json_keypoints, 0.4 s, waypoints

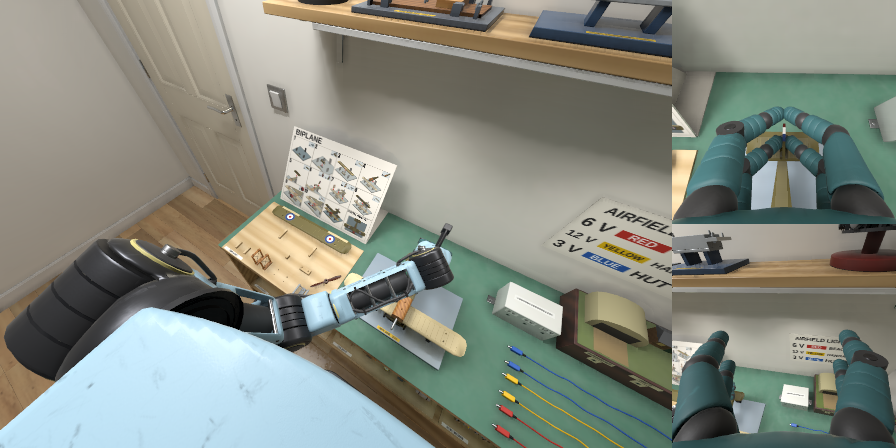R 444 -306 588, 94 18 -29, 17 -98 -5, 112, tips 19 -66 131, 19 66 131, -19 66 131, -19 -66 131. L 554 -1 155, 71 0 -71, -1 -100 0, 0, tips 19 6 130, 19 -7 130, -19 -8 131, -19 8 131. Base. Head 33 52. Camera 116 39 729, 52 34 -79, 54 -84 0
{"right": {"points": [330.9, -328.0, 623.2, 432.2, -241.5, 591.5, 455.0, -371.1, 584.6], "thumb": [18.6, -65.9, 131.2], "index": [18.6, 65.7, 131.2], "middle": [-18.6, 65.7, 131.2], "ring": [-18.6, -65.7, 131.2]}, "left": {"points": [469.3, -0.2, 240.2, 554.1, -10.6, 155.3, 554.2, 9.4, 155.4], "thumb": [18.6, 6.4, 130.4], "index": [18.6, -6.7, 130.3], "middle": [-18.6, -7.7, 130.9], "ring": [-18.6, 7.9, 130.7]}, "base": [0.0, 0.0, 0.000], "head": [0.576, 0.907]}

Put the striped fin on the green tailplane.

{"right": {"points": [331.1, -328.1, 623.0, 432.5, -241.7, 591.4, 455.2, -371.2, 584.6]}, "left": {"points": [469.1, 0.4, 234.3, 553.8, -9.7, 149.3, 553.9, 10.3, 149.4], "thumb": [18.6, 4.0, 129.3], "index": [18.6, -2.6, 128.5], "middle": [-18.6, -3.1, 128.9], "ring": [-18.6, 3.0, 128.7]}}
